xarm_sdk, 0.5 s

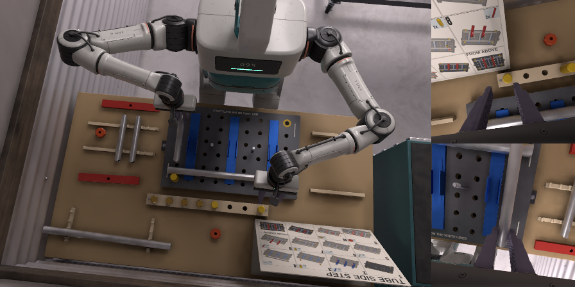R 275 -211 950, 0 4 -100, -2 -100 -4, 22. L 545 109 947, 31 -1 -95, -4 -100 0, 43. Base. Camera 649 -53 2110, -24 -3 -97, -8 100 -1
right.set_servo_cartesian([275.4, -211.3, 949.8, -177.6, 0.2, -0.9])
right.set_gripper_position(144)
left.set_servo_cartesian([545.4, 109.1, 947.3, -179.9, -17.8, -2.6])
left.set_gripper_position(287)
base.move(0.0, 0.0, 0.0)

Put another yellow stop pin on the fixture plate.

right.set_servo_cartesian([277.1, -57.7, 955.7, -178.0, -0.1, -0.9])
right.set_gripper_position(0)
left.set_servo_cartesian([552.0, 95.4, 936.7, -180.0, -19.9, -0.8])
base.move(-0.1, 0.0, 0.0)
